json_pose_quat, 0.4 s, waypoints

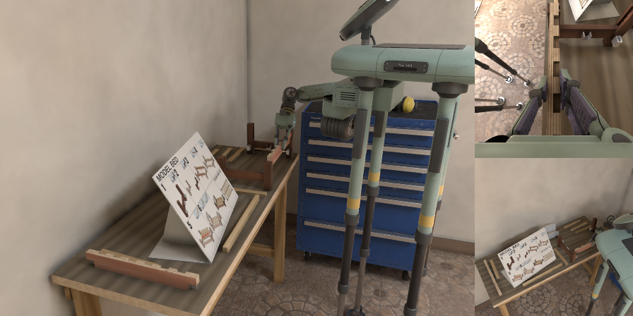R 477 3 127, -14 64 -75, 98 22 0, 18. Base. Camera -215 1373 660, 52 -77 -36, -83 -55 -2
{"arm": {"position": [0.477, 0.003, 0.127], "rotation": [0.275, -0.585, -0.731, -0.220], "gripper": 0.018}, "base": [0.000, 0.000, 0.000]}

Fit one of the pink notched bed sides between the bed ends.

{"arm": {"position": [0.478, 0.004, 0.093], "rotation": [0.274, -0.585, -0.731, -0.220], "gripper": 0.001}}
